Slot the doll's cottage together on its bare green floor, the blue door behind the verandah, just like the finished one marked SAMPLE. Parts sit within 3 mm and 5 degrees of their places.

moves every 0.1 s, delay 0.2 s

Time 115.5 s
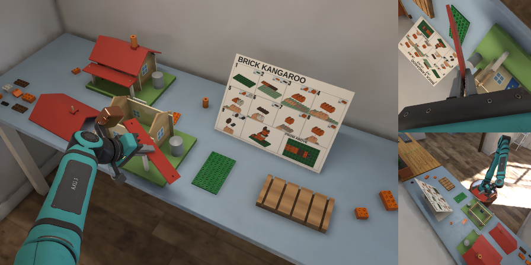C547 R461701416565555552440579491005

R445501534508493463500
R450508530507496472500
R459516523505498481500
R475523514503499490500
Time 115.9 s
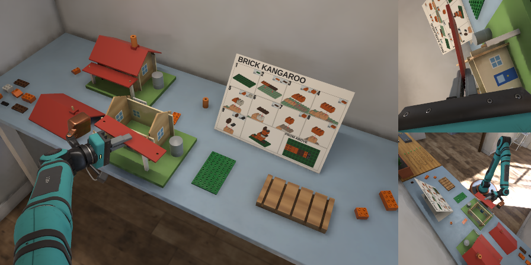C547 R442699427574516565482598496005

R488525507
R497521501
R500514500
R500506499
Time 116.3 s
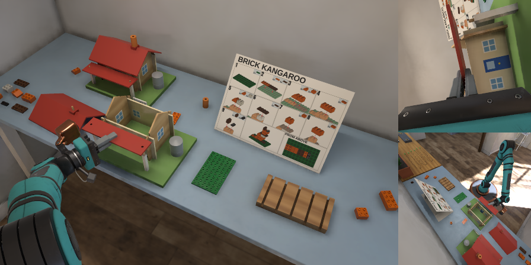C547 R431707434574500567500600501005

hold
hold
hold
hold
hold
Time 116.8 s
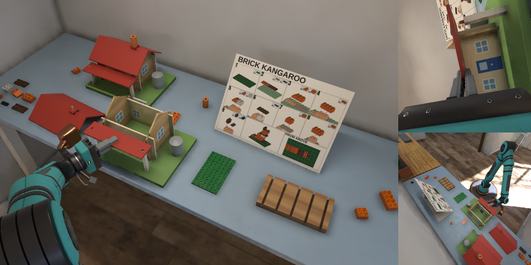C547 R431711434574500567500600500005

R501499499
R501499498
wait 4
R500500500
R501501501
R501503501
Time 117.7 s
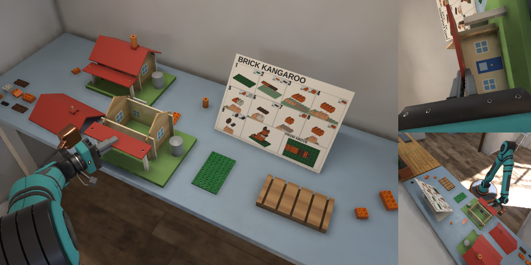C547 R431711434574500567500600500005

R500503500
R500504499
R500505499
R500506499
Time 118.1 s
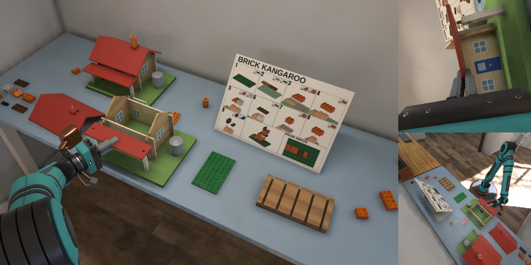C547 R431712435574500567500600500005

R500506499
R500506498
R501505498
hold
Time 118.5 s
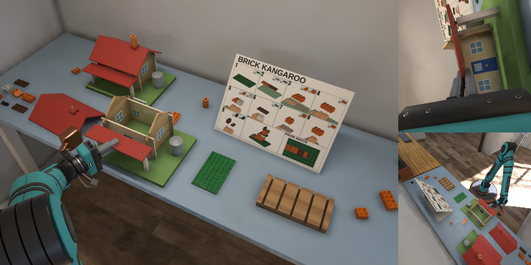C547 R431715435574500567500600500005

hold
R500499499
hold
hold
hold
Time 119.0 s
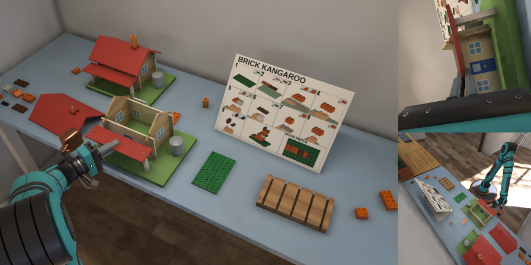C547 R431716435574500567500600501005

hold
hold
R500499499500500500509
R500499499500500500510
R500499499500500500506
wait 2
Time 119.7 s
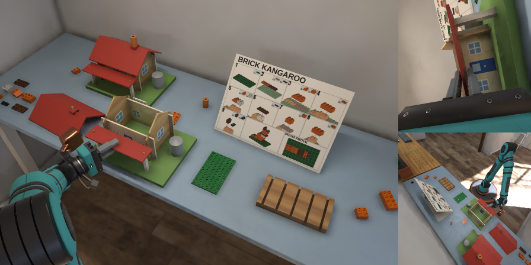C547 R431716435574500567500600500015

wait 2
R496498495500500500511
R489499489
R478499479
R470498473500500501524
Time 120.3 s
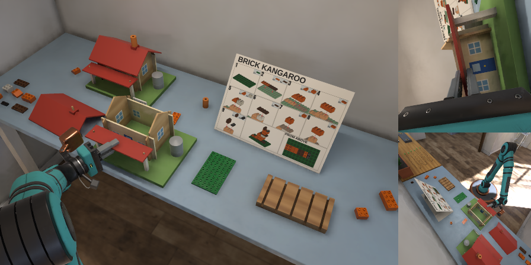C547 R431716434574500567500600500020

R466494475497500503500
R466488484492500506500
R470480500483500513500
R474475515473499521500
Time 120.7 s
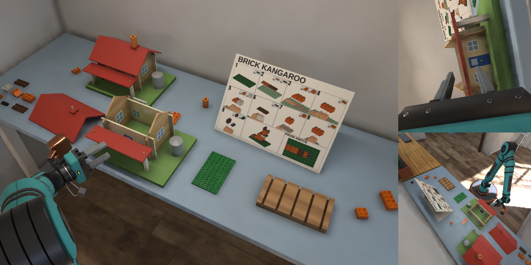C547 R421715426574501567499600499046

R476473527467498527500
R476475533464496530500
R473481537464495531500
R472485539464494532500
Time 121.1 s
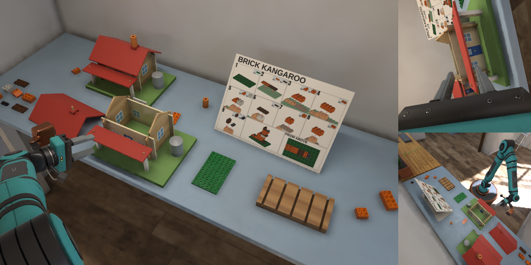C547 R411708430570535562478593471046

R470489540465493533500
R470491541466492533500
R469493542467492533500
R468495545469492532500
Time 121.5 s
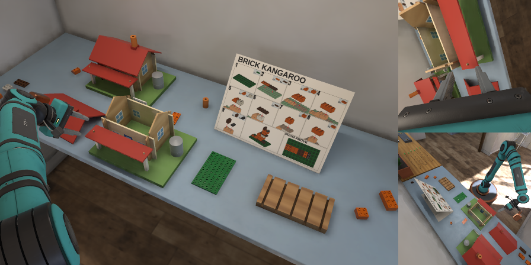C547 R401703444544581539452557433046

R467497552477494525500
R467499558485496516500
R470504557
R475510550
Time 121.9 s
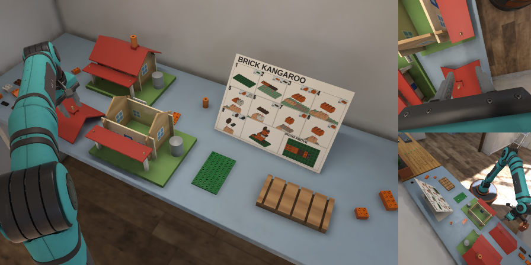C547 R390700460506600506447509416046

R483518535
R490523521500501500500
R496522509
R499516502
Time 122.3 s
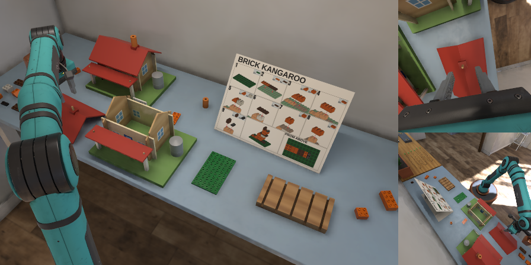C547 R380703479500600500448500414046

R500508499
hold
hold
hold
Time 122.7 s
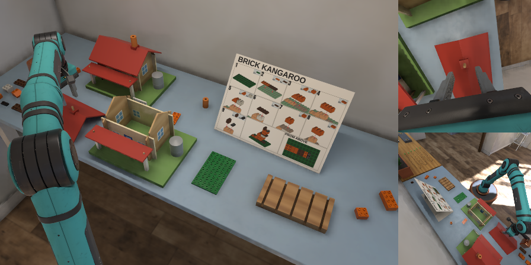C547 R379710482500600500448500415046

R500503499
R500509499
R500520499
R500527499
R500530499
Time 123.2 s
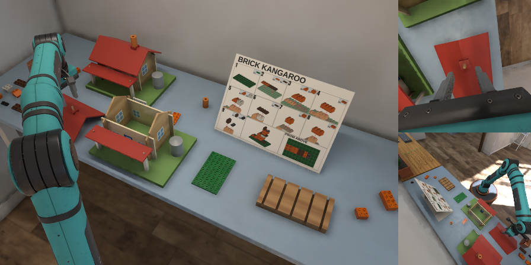C547 R379712482500600500448500415046

R500526499
R500519499
R500511499
R500505499
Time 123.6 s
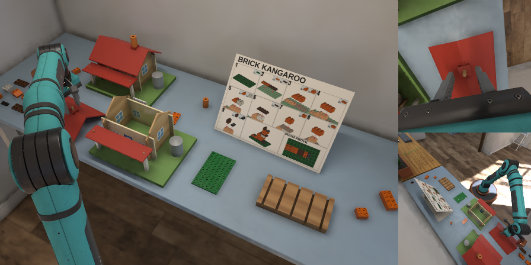C547 R378722482500600500448500415046

hold
hold
R500498499500500500460
R500498499500500500460
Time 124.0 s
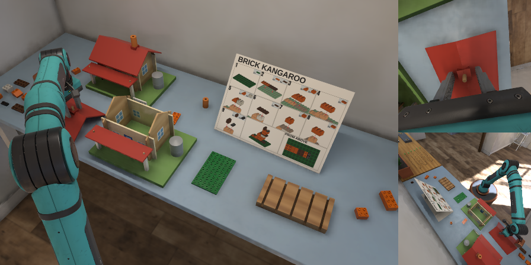C547 R378726482500600500448500415046

R500498499500500500460
R501499499500500500474
hold
hold
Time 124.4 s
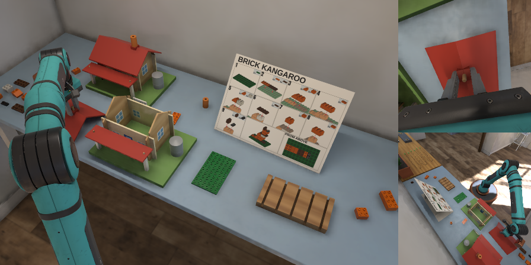C547 R378725482500600500448500415026

R500493498
R500485498
R500469499
R502455498
R507439497
R514431493501499500500
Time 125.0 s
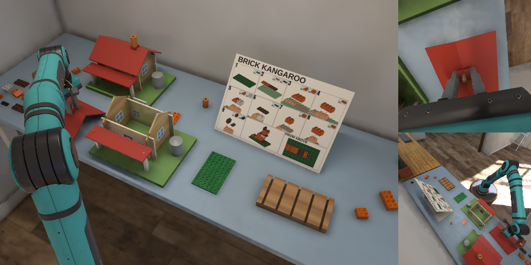C547 R378721482500600499448500415026

R525428490
R535433486500498500500
R548442481
R557453478500498500500
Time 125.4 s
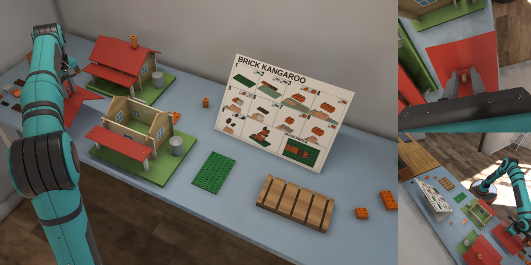C547 R383699480501600500449500414026

R565465474
R569475473500498500500
R572484472
R573490472500498500500
